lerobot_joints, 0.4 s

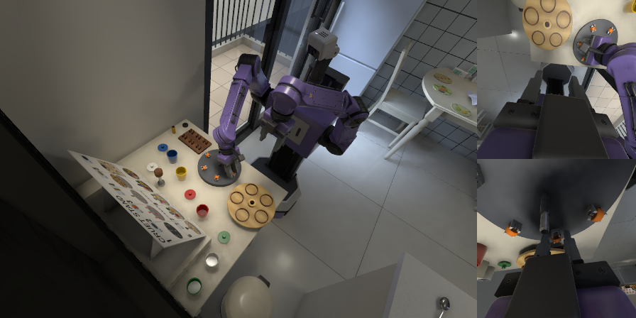R joints 147 0 24 89 26 -65 119, 522 -24 46, -2 34 -94, -100 -7 0, 30. L joints 157 0 34 54 37 -134 78, 484 83 319, 0 0 -100, 0 -100 0, 54. Torso joints 515. Base. Camera 1000 298 885, -52 -33 -79, -67 73 14
{"right_j1.pos": 146.8, "right_j2.pos": -0.4, "right_j3.pos": 24.1, "right_j4.pos": 88.5, "right_j5.pos": 25.8, "right_j6.pos": -64.5, "right_j7.pos": 119.3, "right_grip.pos": 32, "left_j1.pos": 157.1, "left_j2.pos": -0.4, "left_j3.pos": 34.5, "left_j4.pos": 54.1, "left_j5.pos": 36.9, "left_j6.pos": -134.4, "left_j7.pos": 78.4, "left_grip.pos": 58, "t1.pos": 514.6, "forward.pos": 0.0, "left.pos": 0.0, "turn_left.pos": 0.0}

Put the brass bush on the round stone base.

{"right_j1.pos": 153.5, "right_j2.pos": 2.6, "right_j3.pos": 20.0, "right_j4.pos": 86.5, "right_j5.pos": 25.4, "right_j6.pos": -77.7, "right_j7.pos": 123.3, "right_grip.pos": 34, "left_j1.pos": 156.5, "left_j2.pos": 5.6, "left_j3.pos": 33.2, "left_j4.pos": 71.1, "left_j5.pos": 15.6, "left_j6.pos": -106.6, "left_j7.pos": 57.2, "left_grip.pos": 51, "t1.pos": 514.6, "forward.pos": 0.0, "left.pos": 0.0, "turn_left.pos": 0.0}
